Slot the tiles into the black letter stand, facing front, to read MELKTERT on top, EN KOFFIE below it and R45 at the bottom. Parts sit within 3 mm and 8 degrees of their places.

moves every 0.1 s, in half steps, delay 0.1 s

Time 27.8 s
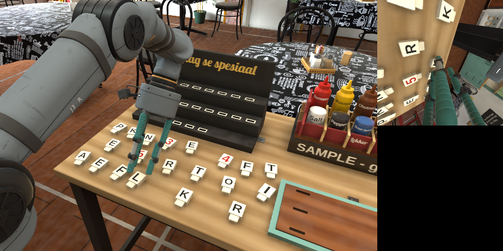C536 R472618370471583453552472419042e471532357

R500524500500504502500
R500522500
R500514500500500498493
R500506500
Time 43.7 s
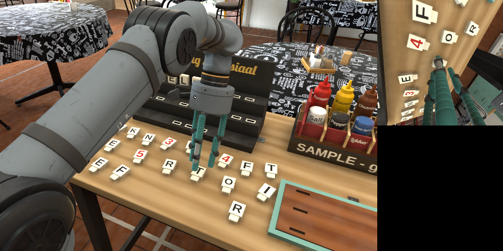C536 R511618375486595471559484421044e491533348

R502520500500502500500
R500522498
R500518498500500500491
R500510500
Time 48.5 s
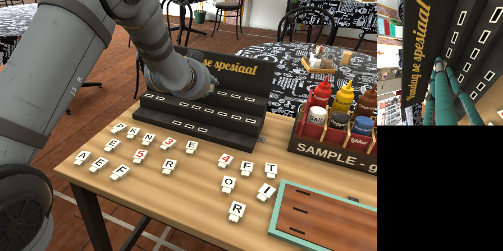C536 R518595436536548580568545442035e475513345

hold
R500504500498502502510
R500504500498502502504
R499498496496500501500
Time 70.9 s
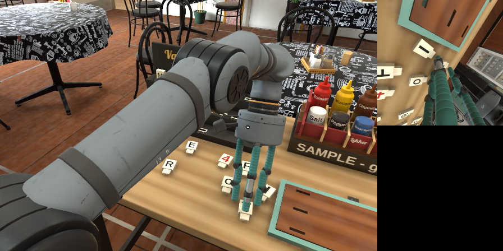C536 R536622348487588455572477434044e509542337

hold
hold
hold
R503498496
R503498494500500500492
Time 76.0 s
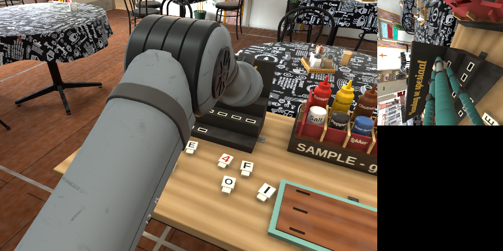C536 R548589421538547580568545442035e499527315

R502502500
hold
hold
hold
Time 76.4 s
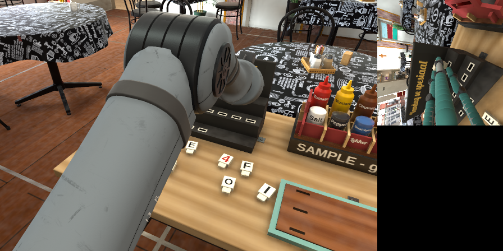C536 R548589421538547580568545442035e499528314

hold
R500504500499500494500
R500508500498500489500
R500510500
R502510498498500498500
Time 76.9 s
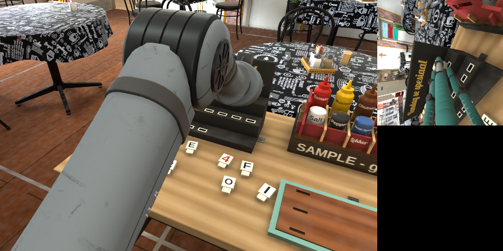C536 R548590421540546579570541441035e499527316

R500512498
R500514500
R500518502
R502520500
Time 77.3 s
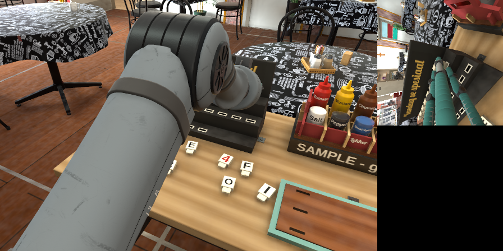C536 R548593421540546579570541441035e499529317

R500512498
hold
hold
hold
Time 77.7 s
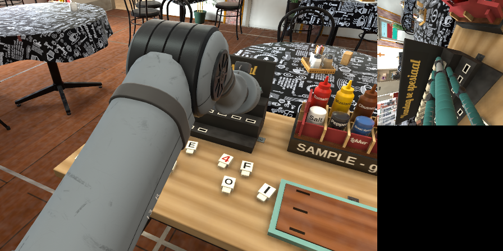C536 R548595421539546579570541441035e499530317

hold
hold
R502502500
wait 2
R502502498500500500510
R502502498500500500503
R499498496498500502500
R492492490491496503500
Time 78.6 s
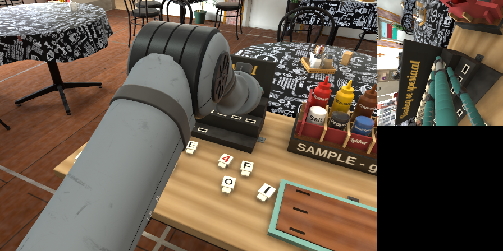C536 R548595421539546579570541441039e499530316

R482486478482494507505
R466482465473492513500
R440484459467490516500
R417492455460488517500
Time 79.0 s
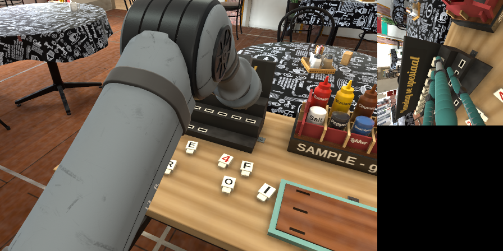C536 R543592415532560573570537439044e497516314

R395504453456490519500
R381512448454492516500e441436524
R375518449455496514500e439462526
R377518451455498514500
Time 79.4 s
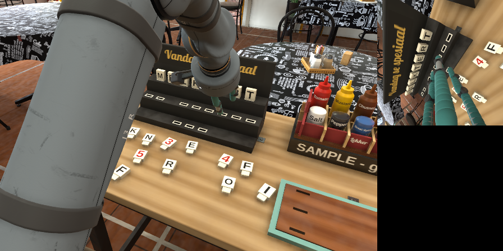C536 R519593405518583553571527435044e486502319

R376522455452500516500
R373526459452500516500
R371530461453502514500
R373530461455504514500
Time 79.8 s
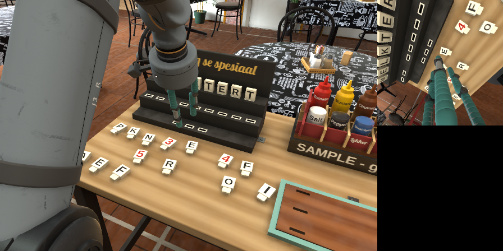C536 R492598395507597523569512428044e474502329

R376532464455506514500
R382534465455508514500
R392534470455510514500
R405532475456512517500
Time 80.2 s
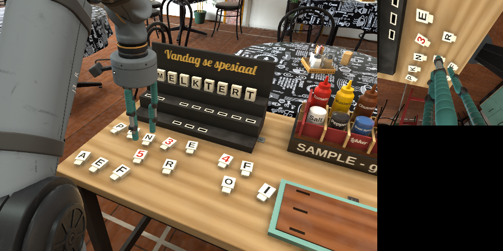C536 R466605388496599490564495424044e463511344

R418532479458512517500
R434532482462514518500
R448530487467514516500
R465528492473512513500
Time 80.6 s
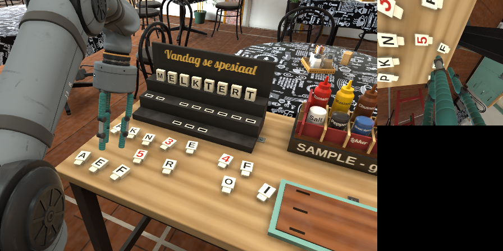C536 R450611384481591462558479421044e458528358

R478526496480510511500
R490520498487506506500
R496512499493504503500
R500506500
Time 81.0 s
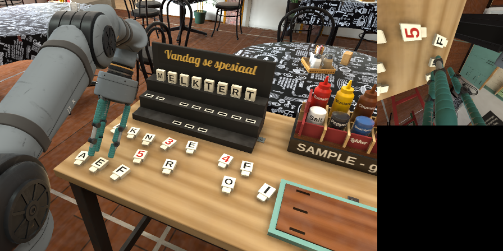C536 R445616383473583451555472421044e457540363

R502504500
hold
hold
hold
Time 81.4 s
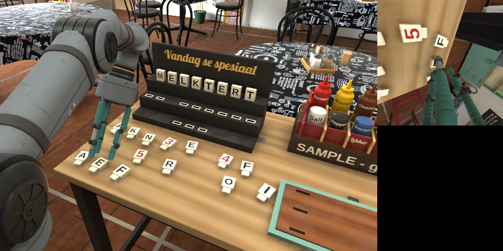C536 R446617383472583451554472421044e458540363

hold
R498512502
R495522503
R498524502
R500520500500500500492
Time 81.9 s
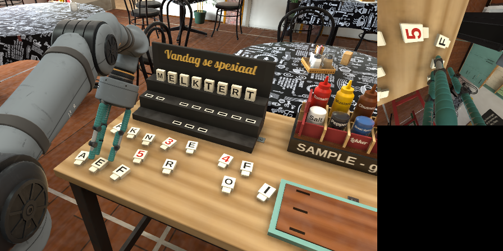C536 R445620384472583451554472421044e457543364

hold
R500504500
hold
R500498500502500500490
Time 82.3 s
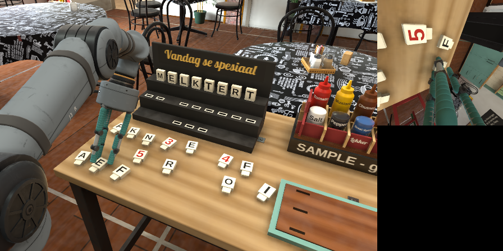C536 R445622384472583451554472421037e457544364

R500492502504500499500
R501482504509498494500
R506466513525498486500
R509452528540498481500
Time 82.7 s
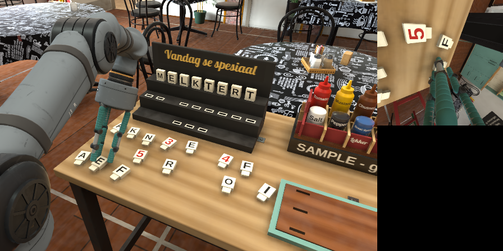C536 R445620384476586456554475420035e457533360

R516442548549498476500
R521440567551498475500e489416437
R526444584549498474500
R532448595551498475500
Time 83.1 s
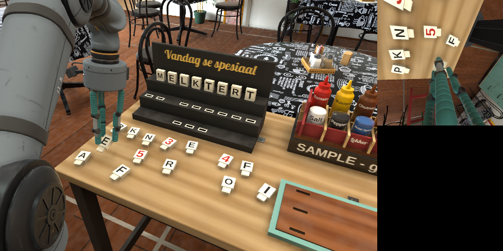C536 R449607396494599490553495415035e454513347

R535452602554496473500
R536458604554496473500
R538466606554498473500
R540474607554498471500
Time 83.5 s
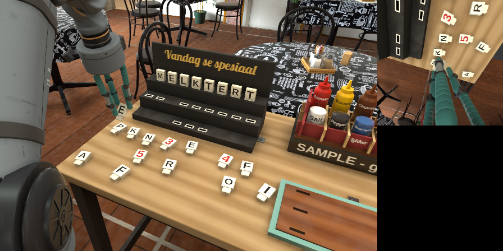C536 R457597418513595528555517418035e452508342

R541484601554498471500e499522496
R535496590554496473500e509552496
R528510572549496476500e512574490
R521518555542496479500e508582489
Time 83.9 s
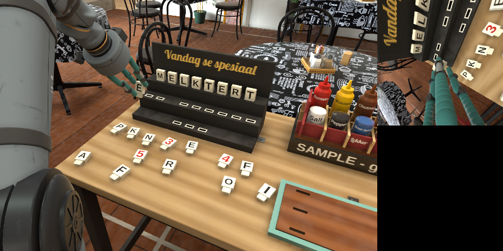C536 R465594438530573561562534429035e452517341

R514518537531498483500
R507514519520498489500
R507512507
R506512503504500499500
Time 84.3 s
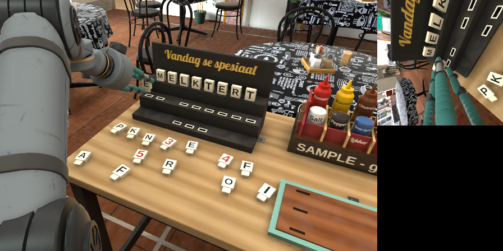C536 R467598445535557574567540438035e453529340

R502510500
R500506500
hold
hold
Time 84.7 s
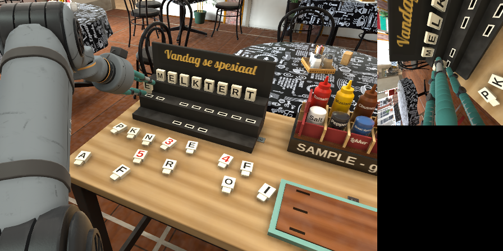C536 R467599445535556575567541438035e453530340

hold
R501504504498500500500
R499508506496500499500
R499510504496500499500
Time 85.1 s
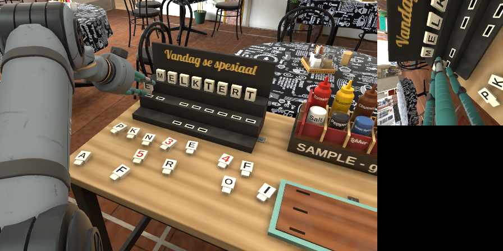C536 R467600446536557574567540437035e453530341

R500510500
R502512498
R502514500
R500518500
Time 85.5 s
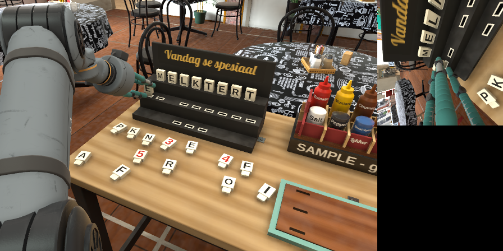C536 R467603446536557574567540437035e453532342

R500518500
R500512500
hold
hold
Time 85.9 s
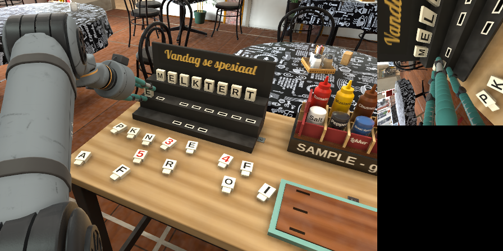C536 R467605446536557574567540437035e452534342

R500502500500500500510
R500502500500500500504
R499498496496500501500
R496492489491498503500
